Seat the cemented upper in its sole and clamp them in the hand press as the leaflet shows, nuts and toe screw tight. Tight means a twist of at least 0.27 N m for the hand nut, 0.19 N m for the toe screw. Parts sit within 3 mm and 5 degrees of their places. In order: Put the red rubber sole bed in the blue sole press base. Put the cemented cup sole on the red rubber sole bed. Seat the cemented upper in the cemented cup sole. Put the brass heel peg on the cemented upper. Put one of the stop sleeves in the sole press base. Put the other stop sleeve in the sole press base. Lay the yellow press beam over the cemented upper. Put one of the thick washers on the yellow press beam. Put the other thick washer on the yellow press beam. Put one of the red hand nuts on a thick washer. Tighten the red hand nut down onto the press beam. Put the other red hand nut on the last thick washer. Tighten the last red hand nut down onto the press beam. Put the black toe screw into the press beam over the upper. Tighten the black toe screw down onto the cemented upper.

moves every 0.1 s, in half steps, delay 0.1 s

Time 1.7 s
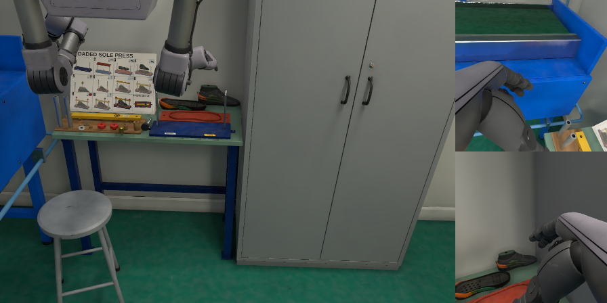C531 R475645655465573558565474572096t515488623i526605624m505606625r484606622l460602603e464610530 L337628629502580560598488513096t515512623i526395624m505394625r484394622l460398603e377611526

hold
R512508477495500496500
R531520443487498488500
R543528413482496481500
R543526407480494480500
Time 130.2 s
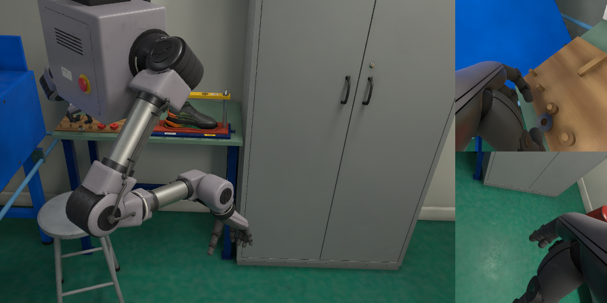C531 R506713469486595474563529572096t515488623i526605624m505606625r484606622l460602603e438638414 L343721663500600500600500499022t515479609i523428609m505456574r489460566l473462559e358642586

L500528500
L499518502
L502516501
L500512500
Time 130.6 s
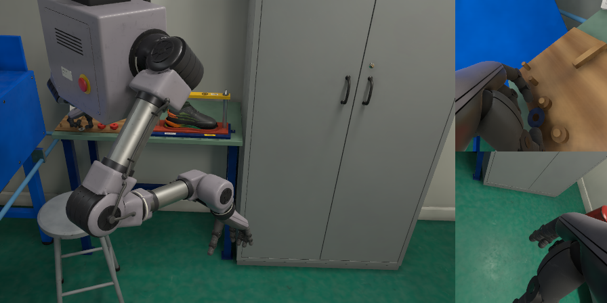C531 R506713469486595474563529572096t515488623i526605624m505606625r484606622l460602603e438638414 L343726663501600500600499499022t515479609i523428609m505456574r489460566l473462559e363644587

L500512500
hold
hold
hold
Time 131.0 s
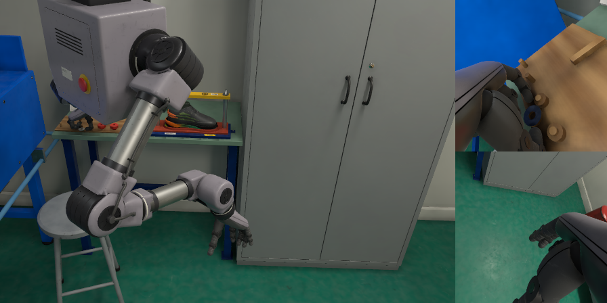C531 R506713469486595474563529572096t515488623i526605624m505606625r484606622l460602603e438638414 L343728663501600500600499499022t515479609i523428609m505456574r489460566l473462559e366645588

Lt500496500i500503500
Lt500495500i499505500
hold
Li499505500
Li500505500
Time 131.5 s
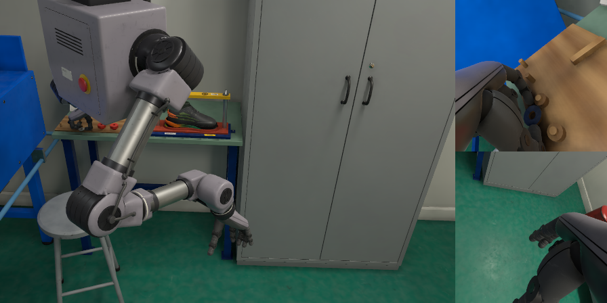C531 R506713469486595474563529572096t515488623i526605624m505606625r484606622l460602603e438638414 L343728663500600500600500499016t515475609i523432609m505456574r489460566l473462559e366645588

Li500505500
Lt500498499i500505500
Lt500501500i500501500
Lt500498499i500502499r500500499l500500499
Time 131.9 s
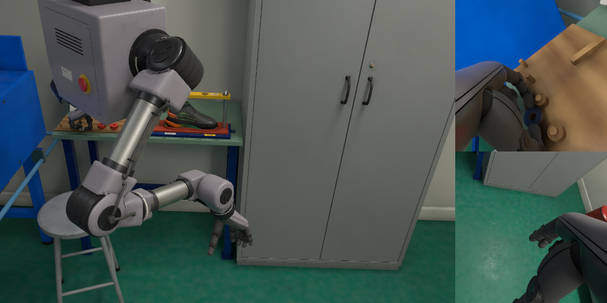C531 R506713469486595474563529572096t515488623i526605624m505606625r484606622l460602603e438638414 L343728663500600500600500499012t515474608i522437610m505456574r489460566l473462559e366645588

Lt501497499i500503498m500500497r500500497l500500497
hold
Lt501495499i500505498m500500497r500500497
L500498500m500500497r500500497l500500498
L501490498m500500497l500500498
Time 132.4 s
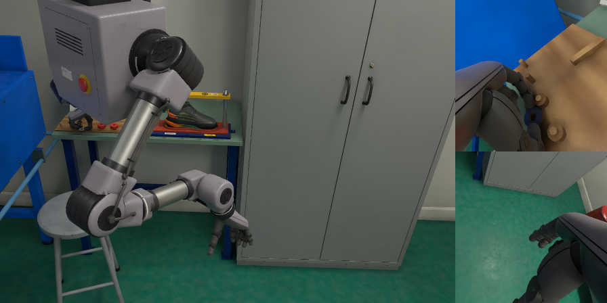C531 R506713469486595474563529572096t515488623i526605624m505606625r484606622l460602603e438638414 L343728663500600500600500499012t516474608i522437609m505456571r489460563l473462557e366645587

L501484498m500500497r500500497l500500498
L498482499m500500497r500499497l500499498
L499482502
L499480502m500500497l500499498
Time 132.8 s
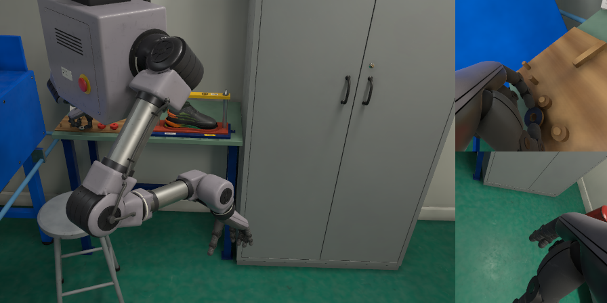C531 R506713469486595474563529572096t515488623i526605624m505606625r484606622l460602603e438638414 L343725663500600500600500499012t516474609i522438609m505456567r489460559l473462554e363644587

L500482500m500499498r500499499
L500482500
L500482500
L500480500
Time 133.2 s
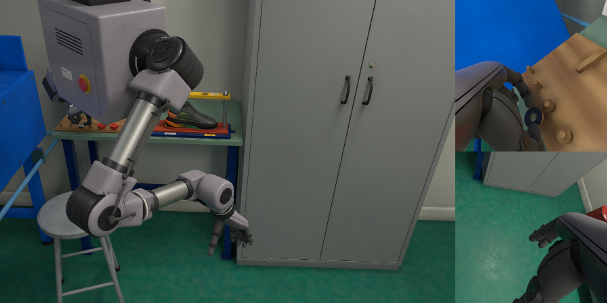C531 R506713469486595474563529572096t515488623i526605624m505606625r484606622l460602603e438638414 L343722663500600500600500499012t516474609i522438609m505456564r488458558l473461552e359643586

L500486500
hold
hold
hold
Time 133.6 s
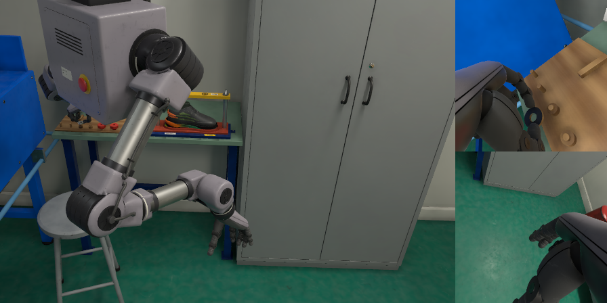C531 R506713469486595474563529572096t515488623i526605624m505606625r484606622l460602603e438638414 L343719663500600500600500499012t516474609i522438609m505455564r488458558l473461552e357642586

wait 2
L518478506499516502500
L534458511498532503500
L550446513496540502500
L560448510494540501500
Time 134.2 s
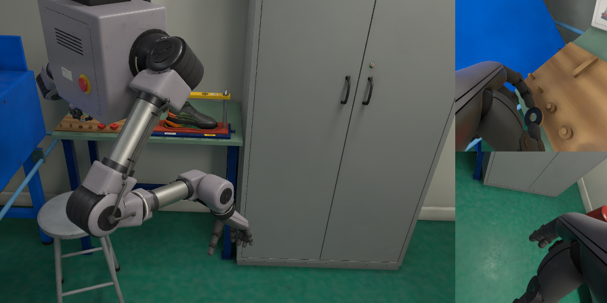C531 R506713469486595474563529572096t515488623i526605624m505606625r484606622l460602603e438638414 L347715664499600499599501489012t516474609i522438609m505455564r488458558l473461552e354640585

L568446509494538501500
L576442509495538504500
L583438510496538502500
L589434512496536502500
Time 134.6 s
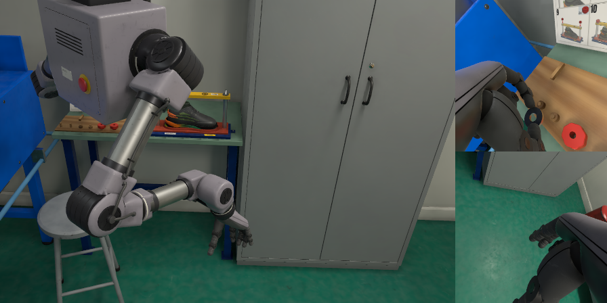C531 R506713469486595474563529572096t515488623i526605624m505606625r484606622l460602603e438638414 L358705666497600497594501465012t516474609i522438609m505455564r488458558l473461552e351639584

L589432515498532503500
L590432517499530502500
L588434519499526502500
L588432519500524500500
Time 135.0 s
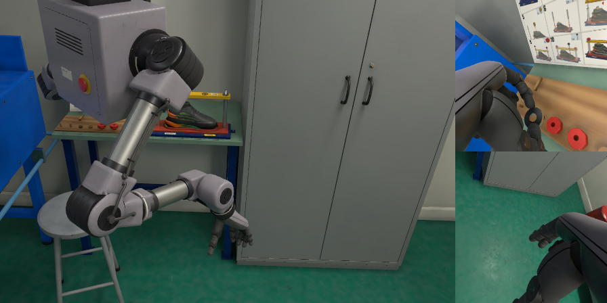C531 R506713469486595474563529572096t515488623i526605624m505606625r484606622l460602603e438638414 L378689669494600496581503441012t516474609i522438609m505455564r488458558l473461552e357641586

L590434520500520500500
L590436520501518498500
L593442520500518497500
L598448519499520494500
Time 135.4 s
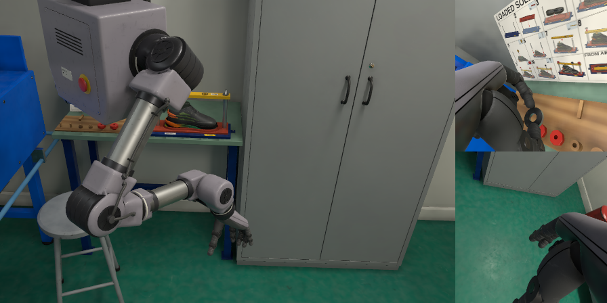C531 R506713469486595474563529572096t515488623i526605624m505606625r484606622l460602603e438638414 L396676673493600497571503430012t516474609i522438609m505455564r488458558l473461552e371646590

L602466517499522494500
L603488513500522493500
L591516506500524493500
L571538499502522491500
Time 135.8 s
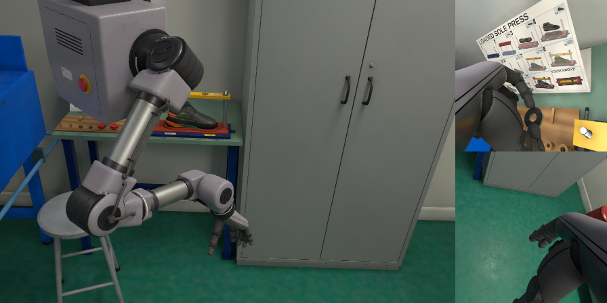C531 R506713469486595474563529572096t515488623i526605624m505606625r484606622l460602603e438638415 L417668677497600497560500420012t516474609i522438609m505455564r488458558l473461552e391648593

L544540495502516494500
L519526494501508496500
L504512498
L500504500
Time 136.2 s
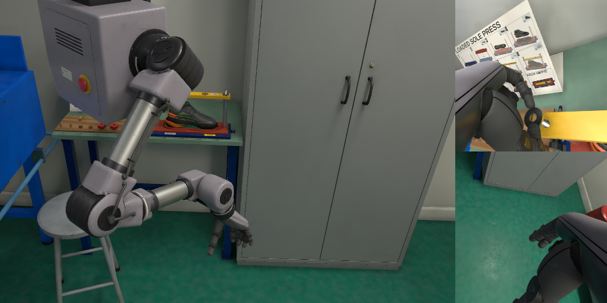C531 R506713469486595474563529572096t515488623i526605624m505606625r484606622l460602603e438638414 L428675676501600498550498413012t516474609i522438609m505455564r488458558l473461552e398650589

hold
hold
L500502500
L499504502503500500500
L499508502
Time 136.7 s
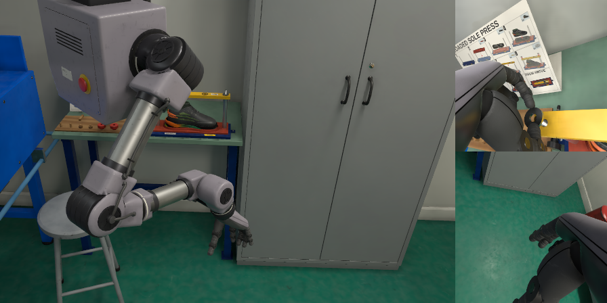C531 R506713469486595474563529572096t515488623i526605624m505606625r484606622l460602603e438638414 L428675676501600498550498413012t516474609i522438609m505455564r488458558l473461552e397651589

L500508500
L500512500
L500516500
L500520500
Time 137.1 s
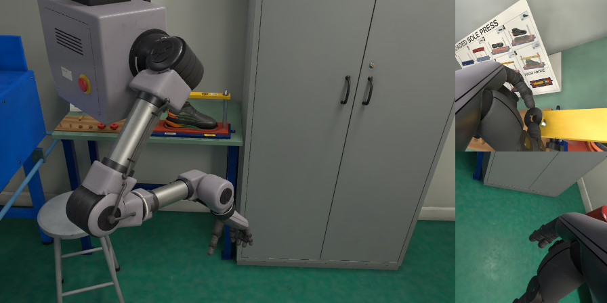C531 R506713469486595474563529572096t515488623i526605624m505606625r484606622l460602603e438638414 L428677676501600499550499413012t516474609i522438609m505455564r488458558l473461552e397651588

L500520500
L500520500
L500520500
L500512500
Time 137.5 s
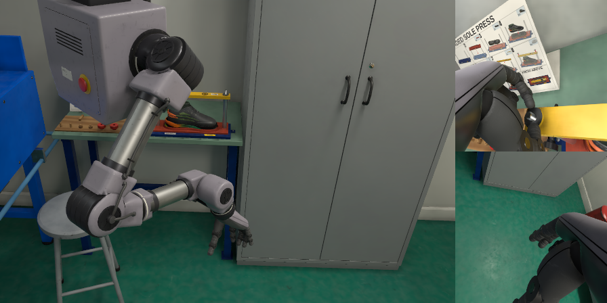C531 R506713469486595474563529572096t515488623i526605624m505606625r484606622l460602603e438638414 L428681676501600499550499413012t516474609i522438609m505455564r488458558l473461552e397652587

hold
L500500500
hold
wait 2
Lt500498499i500502499
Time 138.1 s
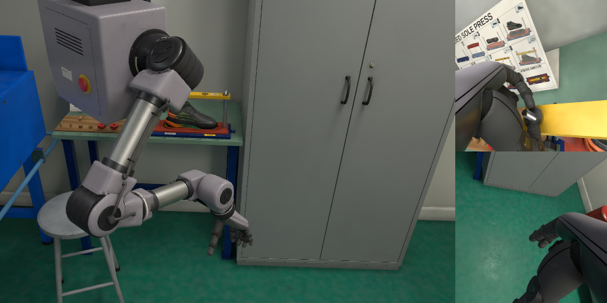C531 R506713469486595474563529572096t515488623i526605624m505606625r484606622l460602603e438638414 L428683676501600499550499413012t516474609i522438609m505455564r488458558l473461552e397652587

Lt499500500i500501500
Lt500501500i500499500
hold
Lt500502500i500498500
Lt500504500i500494500m500501504r500501504l500501503
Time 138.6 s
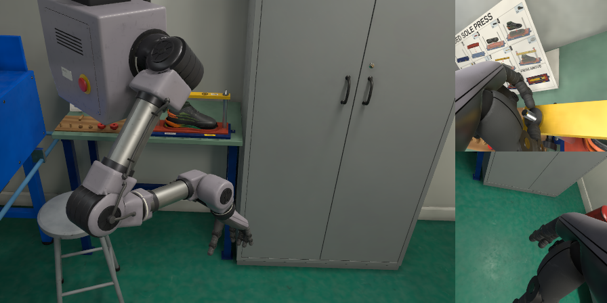C531 R506713469486595474563529572096t515488623i526605624m505606625r484606622l460602603e438638414 L428683676501600499550499413013t515475609i522437609m505455564r488458558l473461552e397652587

Lt500506500i501491500m500500506r500501505l500501505
Lt500504500m500500506r500502506
Lt500501500m500500506r500501505l500500504
hold
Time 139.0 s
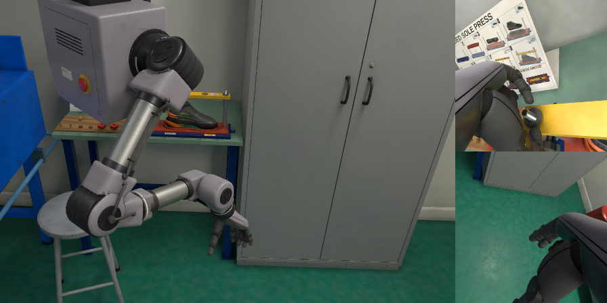C531 R506713469486595474563529572096t515488623i526605624m505606625r484606622l460602603e438638414 L428683676501600499550499413023t515480609i523429609m505456570r489459562l473462557e397652587

Ll500500502
Lm500500501
hold
hold
L500482500
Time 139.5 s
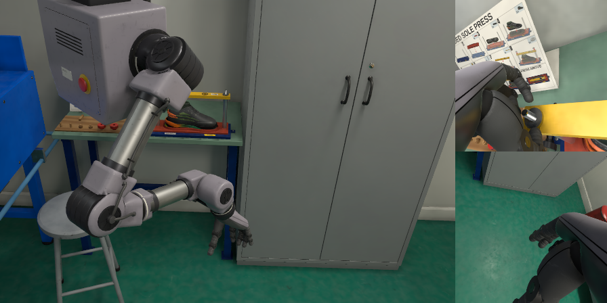C531 R506713469486595474563529572096t515488623i526605624m505606625r484606622l460602603e438638414 L428683676501600499550499413022t515479609i523428609m505456574r489460566l473462559e397652587

L500466500
L499456502
L499460502
L500474500
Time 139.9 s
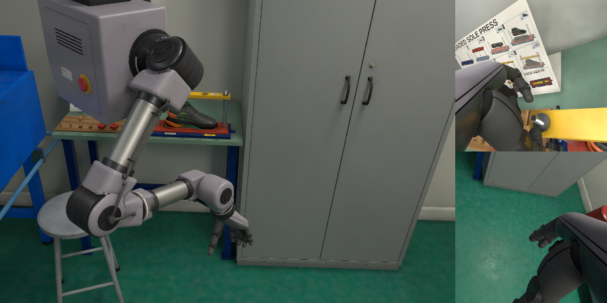C531 R506713469486595474563529572096t515488623i526605624m505606625r484606622l460602603e438638414 L427676676501600499550499413022t515479609i523428609m505456574r489460566l473462559e397651588

L500488500
hold
L500500500
hold
Lt500502503i500497505m500500504
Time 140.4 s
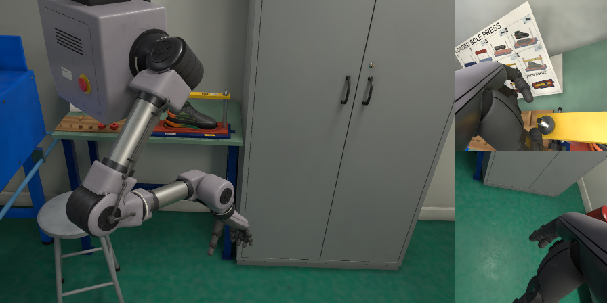C531 R506713469486595474563529572096t515488623i526605624m505606625r484606622l460602603e438638414 L427674676501600499550499413022t515479609i523428609m505456574r489460566l473462559e397650589

Lt500510512i501486514m500495523
Lt500523515i502474515m500472544
Lt500527510i502475509m500449544
Lt500522503i502482501m500448527
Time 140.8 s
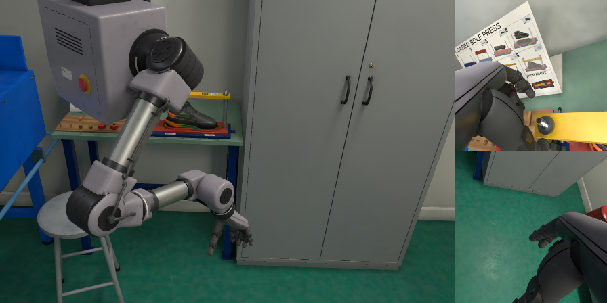C531 R506713469486595474563529572096t515488623i526605624m505606625r484606622l460602603e438638414 L427674676501600499550499413055t515495623i525407625m505443609r489460566l473462559e397650589

Lm500462508
Lm500482500
Lt500502500i500499500m500492500
hold
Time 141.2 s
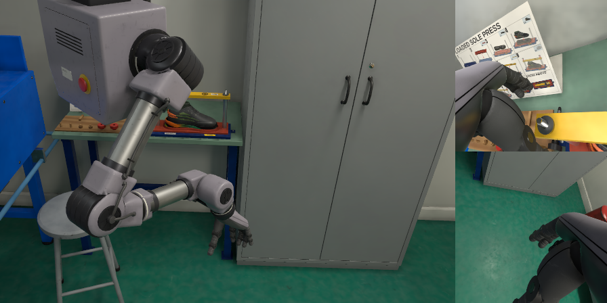C531 R506713469486595474563529572096t515488623i526605624m505606625r484606622l460602603e438638414 L427674676501600499550499413096t515511623i526395624m505395625r489460566l473462559e397650589

hold
L467500480502504504500t500498500i500504501m500502500
L435506463504508508500t500495501i499508501m500506500
L418530463504512508500t500492502i499510501m500509500
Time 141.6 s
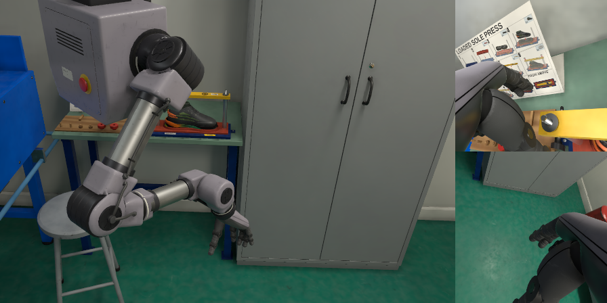C531 R507712469486596474563529572096t515488623i526605624m505606625r484606622l460602603e438638414 L424674674500600500548500412096t515512623i526397625m505395625r489460566l473462559e395651588

L423552479502514507500t500490501i499510500m500511500
L429570494499514504500t500489501i499510500m500511500
L433576502499512502500i499510500m500511500
L432580507497512500500t500495499i499511500m500511500
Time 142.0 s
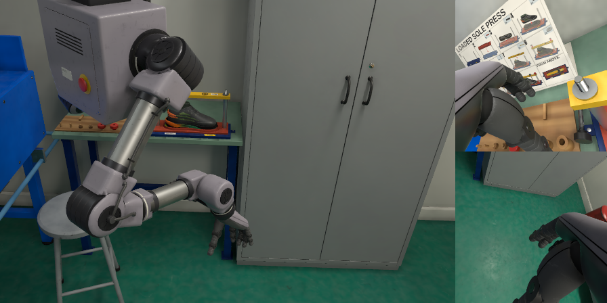C531 R506713469486595474563529572096t515488623i526605624m505606625r484606622l460602603e438638414 L408685670495600501540503408075t515499626i524410626m505408625r489460566l473462559e373651582

L434576508498510499500t500498498i500504500m500511500
L430572507500508497500t500495499i500504500m500505500
L425570503500508497500t500492500i500503500m500504500
L417564500501510496500t500499500i500501500m500501500
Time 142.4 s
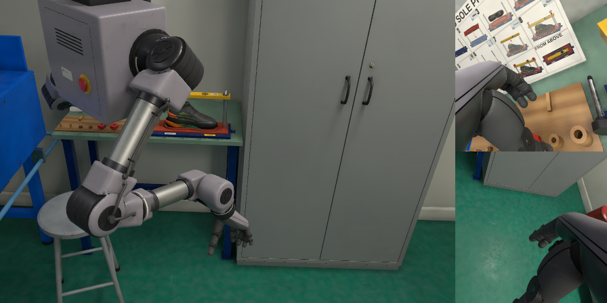C531 R506713469486595474563529572096t515488623i526605624m505606625r484606622l460602603e438638414 L394700672496600500533502406060t515494624i524418626m505419625r489460566l473462559e360648579

L420554497501510496500t500496500i500503499m500505499r500500499l500500499
L447532497t500499500i500501500m500501500r500500501l500500501
Lt500496500l500500501
Lt500498500i500501500m500499500r500500501
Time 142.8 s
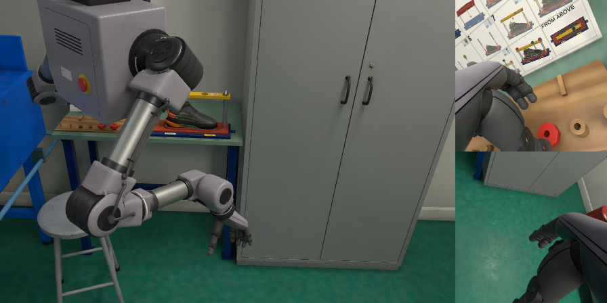C531 R506713469486595474563529572096t515488623i526605624m505606625r484606622l460602603e438638414 L381710671498600501528501404054t515490625i523421625m505422625r489460566l473462559e350642577

Lt500494500i500503500m500502500r500500498l500500498
Lt500498500i500501500m500499500r500500499l500500499
Lt500498500i500499500m500499500r500500501
R500494500 L500494500r500500501l500500501
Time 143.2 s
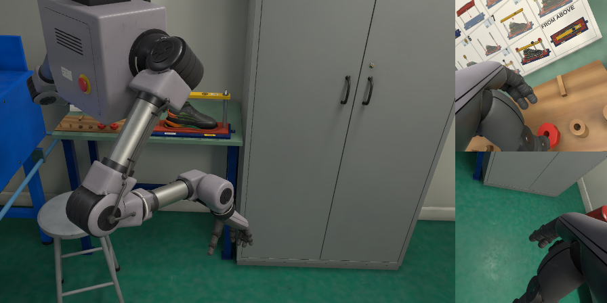C531 R506713469486595474563529572096t515488623i526605624m505606625r484606622l460602603e438638414 L381710671498600501528501404049t515486625i523422625m505421625r489460565l473462559e349642577

R500482500e500482500 L500482500e497480500
R500468500e500466500 L500466500e500464500
R500460500e502456501 L500458500e503456500
R500464500e500462500 L500466500e501462498
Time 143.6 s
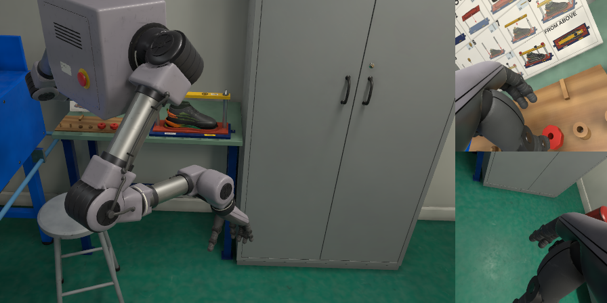C531 R506708469486595474563529572096t515488623i526605624m505606625r484606622l460602603e438635414 L381704671498600501528501404050t515485625i523421625m505420625r489460566l473462560e349638577

R500476500e500476500 L500478500e500476500
Re500492500 L500492500e500490500
hold
hold
L471526496498502499500
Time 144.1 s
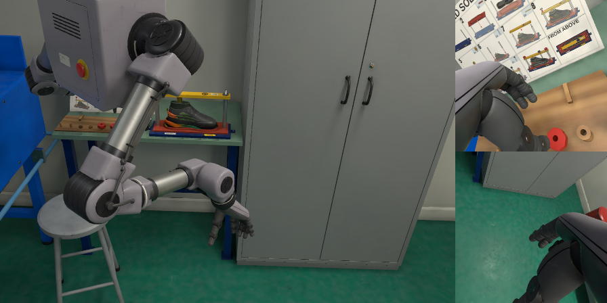C531 R506704469486595474563529572096t515488623i526605624m505606625r484606622l460602603e438629414 L381701671498600501528501404050t515485625i523421625m505420625r489460566l473462560e349633577

L440552493500504497500
L420564487500506497500
L424556488500504497500
L453532492
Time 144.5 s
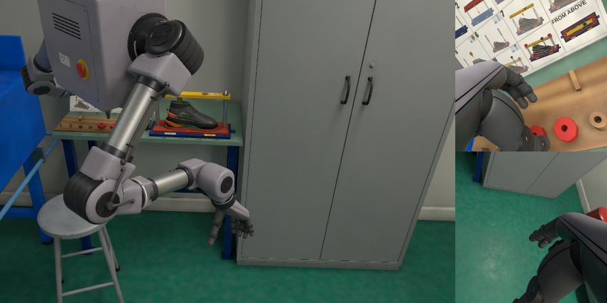C531 R506704469486595474563529572096t515488623i526605624m505606625r484606622l460602603e438629414 L374708670499600500527500404050t515485625i523421625m505420625r489460566l473462560e346632575

L480512497
hold
hold
L503516500
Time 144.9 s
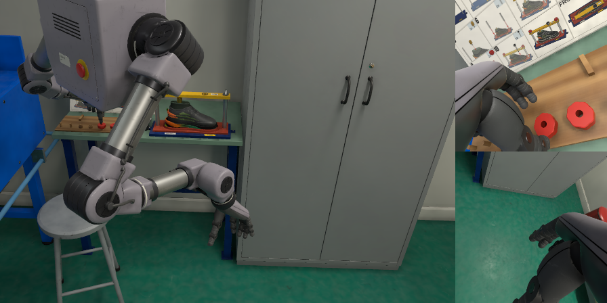C531 R506704469486595474563529572096t515488623i526605624m505606625r484606622l460602603e438629414 L365713669500600500525500403050t515485625i523421625m505420625r489460566l473462560e345631575

L503530500
L503534500
L500530500
L499526502
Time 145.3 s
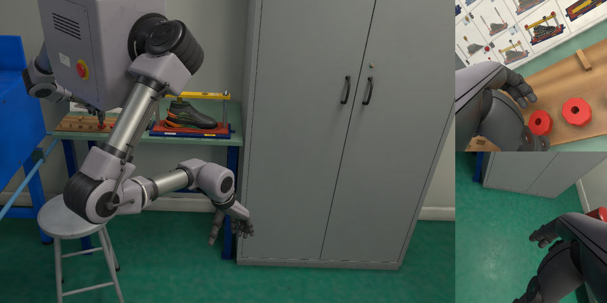C531 R507704469486595474563529572096t515488623i526605624m505606625r484606622l460602603e438629414 L366718669500600500525500403050t515485625i523421625m505420625r489460566l473462560e349634574

L500522500
L501512498
hold
L500500500
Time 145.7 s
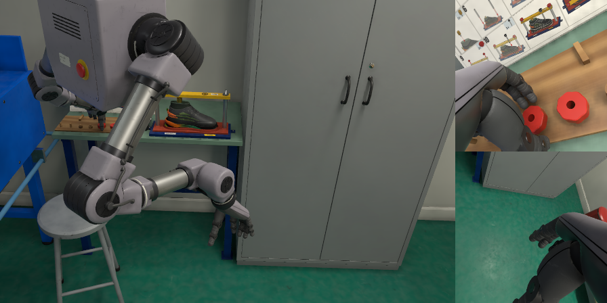C531 R506704469486595474563529572096t515488623i526605624m505606625r484606622l460602603e438629414 L366722669500600500525500403050t515485625i523421625m505420625r489460566l473462560e353637574

Lt500498500i500502500m500501500
Lt500495500i500505500m500505500
Lt500491500i499508500m500508500
Lt500489500i499510500m500511500
Lt500497500i500502500m500501500
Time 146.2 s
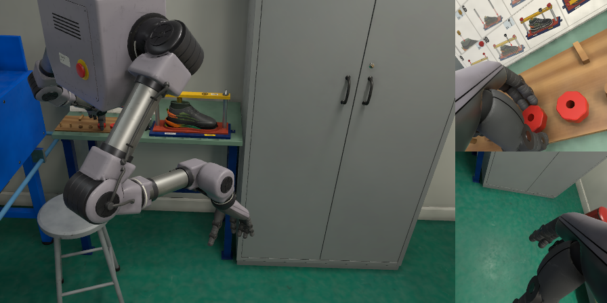C531 R506704469486595474563529572096t515488623i526605624m505606625r484606622l460602603e438629414 L366722669500600500525500403038t515479625i523427625m505426625r489460566l473462560e353637574

Lt501485496i499508498m500507498r500500498l500500498
Lt502472490i499514496m500513495r500500497
Lt504464485i498519494m500518493r500500497l500500497
Lm500518493r500500497
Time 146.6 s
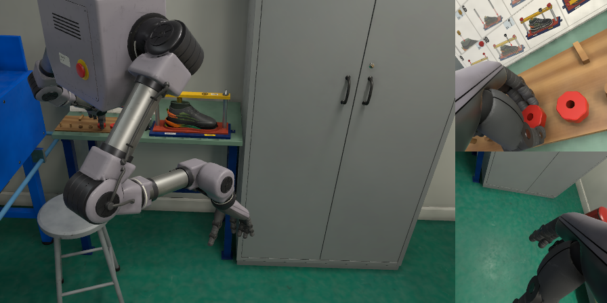C531 R506704469486595474563529572096t515488623i526605624m505606625r484606622l460602603e438629414 L366722669500600500525500403028t515473623i522431625m505429625r489460564l473462558e353637574

L500498500i498519494m500520493r500500497l500500498
L500496500t503469487m500519493r500500497l500500498
L499486502t503471489i499517495m500518494r500500497l500500498
L499476502t503474491i499515496m500515495r500499497l500500498
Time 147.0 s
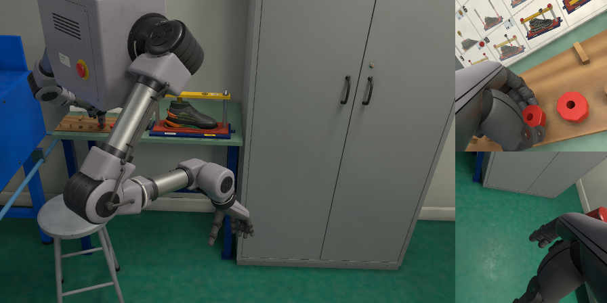C531 R506704469486595474563529572096t515488623i526605624m505606625r484606622l460602603e438629414 L366722669500600500525500403027t515472624i522431625m505429625r489460561l473462556e352637574

L499470502t502477493i499513497m500513496l500499498
L500472500t502480494i499511498m500511497r500499498l500499498
L501482498t502482495i499510498r500499498l500499498
Lt502484495i499508498m500509497l500499498
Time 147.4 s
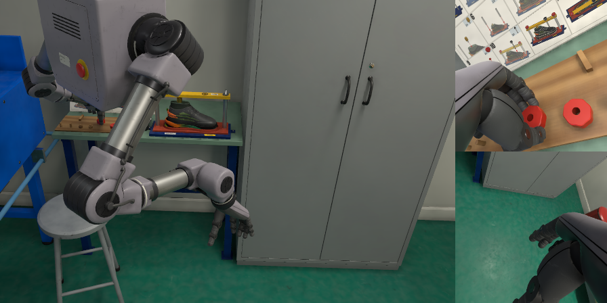C531 R506704469486595474563529572096t515488623i526605624m505606625r484606622l460602603e438629414 L366716669500600500525500403028t515474624i522432625m505430625r488459557l473461553e348634574

L500500500t501485496r500499499
L500500500500502500500i499507498m500508497r500499499l500499499
Lt501482495i499509498m500510497
Lt502480494m500510496
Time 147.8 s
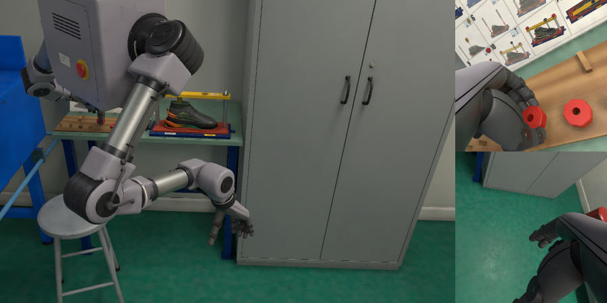C531 R506704469486595474563529572096t515488623i526605624m505606625r484606622l460602603e438629414 L366716669500600500525500403028t515474624i522432625m505430625r488458556l472460551e347633574

Lt502479493i499510497
Lt502479494
L514482511500496503500
L539450525502490504500m500511496
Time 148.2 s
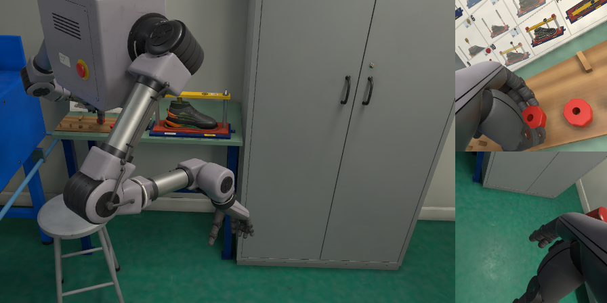C531 R506704469486595474563529572096t515488623i526605624m505606625r484606622l460602603e438629414 L366716669500600500525500403028t515474624i522432625m505430625r488457555l472460551e347633574

L565424534502486504500t502478493
L578416529502486504500
L583422520502486504500t502477493
L588422513500484503500i499511497m500512496
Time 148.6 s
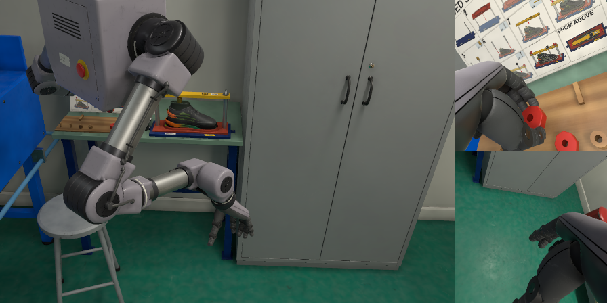C531 R506704469486595474563529572096t515488623i526605624m505606625r484606622l460602603e438629414 L378701675497600502534503406028t515474624i522432625m505430625r488457555l472460551e350633578

L588424509500482503500
L589422505502482501500
L590424500500480500500
L590426497500478497500
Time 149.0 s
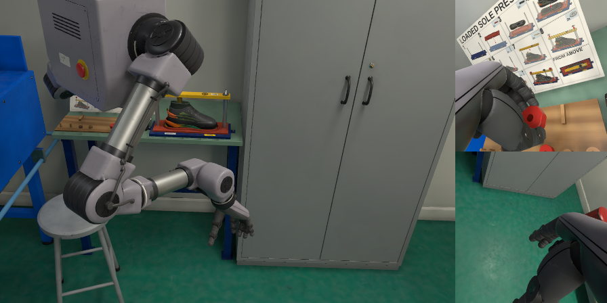C531 R506704469486595474563529572096t515488623i526605624m505606625r484606622l460602603e438629414 L394688676496600502544504410028t515474624i522432625m505430625r488457555l472460551e363638582

L592430497498476496500
L594438495498476496500
L595452497498474496500
L592470501498474496500
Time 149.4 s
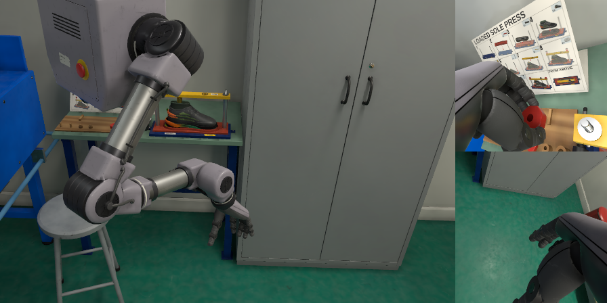C531 R506704469486595473563529572096t515488623i526605624m505606625r484606622l460602603e438629414 L415672675499600501560502420028t515474624i522432625m505430625r488457555l472460551e384642587

L574488505498480496500
L548502506498488499500
L525506504
L510504500500498500500
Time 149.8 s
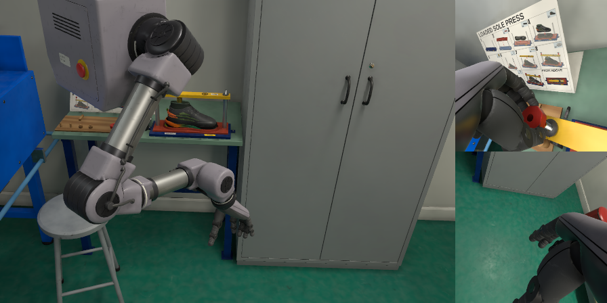C531 R506704469486595474563529572096t515488623i526605624m505606625r484606622l460602603e438629414 L428670676500600500569500428028t515474624i522432625m505430625r488457555l472460551e404641589

hold
Lt503478493i499510497m500511496
hold
hold
